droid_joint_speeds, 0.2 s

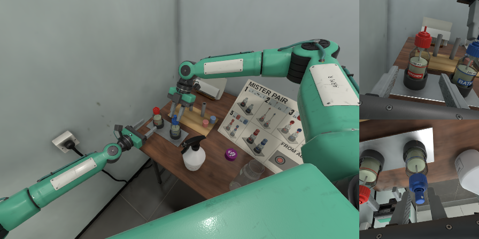R joints 93 41 -109 93 121 -67 96, 567 -149 156, -28 39 -88, -82 -58 0, 30. L joints 43 34 -78 96 114 9 117, 616 -22 82, 58 -80 -13, -81 -59 0, 73. Torso joints 630. Base. Head -18 49. Camera 129 -25 668, 62 -20 -76, -31 -95 0

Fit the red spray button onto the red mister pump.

[0.08, 0.01, 0.06, -0.03, 0.06, -0.12, 0.01, 0.73, 0.00, 0.00, 0.00, 0.00, 0.00, 0.00, 0.00, 0.34, 0.000, 0.000, 0.000, 0.00, 0.00, 0.00]
